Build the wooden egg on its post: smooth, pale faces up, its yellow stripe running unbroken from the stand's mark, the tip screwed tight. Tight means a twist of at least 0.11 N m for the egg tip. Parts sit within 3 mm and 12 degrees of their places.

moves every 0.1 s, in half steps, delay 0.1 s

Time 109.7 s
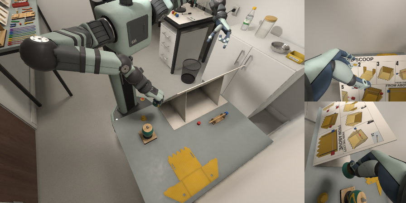C552 R510632355503600509595500468000t526551595i514542605m504534593r492533556e427551336 L582591410455571446423500564048t512502605i512419605m505464562r491467555e571563521

R500404500500552500500
R499398498500554500500
R497394499498556501500
R494392494498560501500e522418568
R494392485500560500500
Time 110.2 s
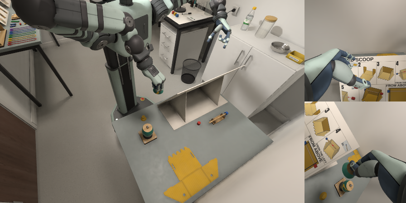C552 R510606355506600506570500428000t526551595i514542605m504534593r492533556e433527351 L582591411455571446423500564048t512502605i512419605m505464562r491467555e571563521

R486406464500560500500
R474428441500560500500
R466466423500560500500e509482523
R464510415500558500500e523488515
R470550425497558499500e547490512
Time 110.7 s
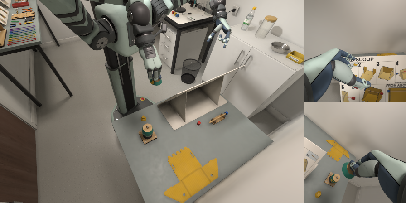C552 R504589341508600503522501403000t526551595i514542605m504534593r492533556e435519360 L582591411455571446423500564048t512502605i512419605m505464562r491467555e571563521

R478580448497558499500e576494511
R484596470497558499500e599506507
R491602484497558499500e611520504
R493608492498558501500e618536500
R494608494500556500500e611554488
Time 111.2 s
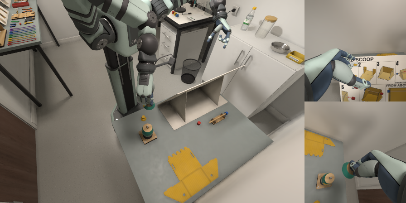C552 R500612330508600497470500405000t526551595i514542605m504534593r492533556e460523362 L582591411455571446423500564048t512502605i512419605m505464562r491467555e571563521

R494604494499556498500
R494600494499554498500
R492588495499548498500e573568490
R494570497499538498500e556554500
R496544500499526498500
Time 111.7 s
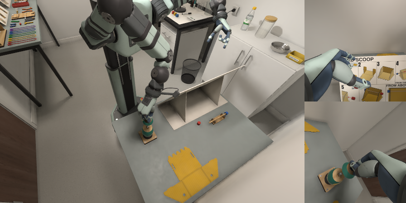C552 R499638328506600494430500429000t526551595i514542605m504534593r492533556e480539358 L582591410455571446423500564048t512502605i512419605m505464562r491467555e571563521

R496520500
R497502499500502500500
hold
hold
R499508503495500503500
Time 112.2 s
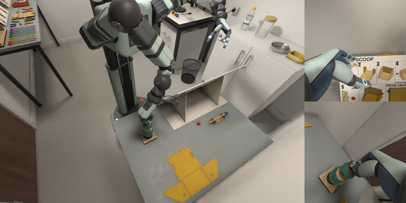C552 R499642329505600494424500435000t526551595i514542605m504534593r492533556e482541358 L582591411455571446423500564048t512502605i512419605m505464562r491467555e571563521

R503516505489500504500
R503516505
R499514503
R496512500500500500500
R496510500
